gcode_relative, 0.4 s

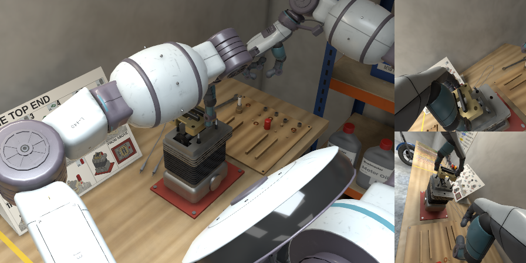R 639 -585 1049, 1 0 -100, 59 81 0, 13, tips 24 34 133, 26 82 135, 9 54 93. L 628 -296 1085, 1 2 -100, -100 -7 -1, 86, tips 21 -6 153, 29 -112 155, 5 -112 155. Base. Camera -30 322 1786, 55 -53 -65, -70 -71 -1

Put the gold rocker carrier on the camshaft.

T1 G91 G1 X0.0 Y0.0 Z0.0 A0.0 B0.0 C0.0 S13.9
T2 G91 G1 X1.3 Y-12.2 Z-5.5 A0.0 B0.0 C0.0 S70.8
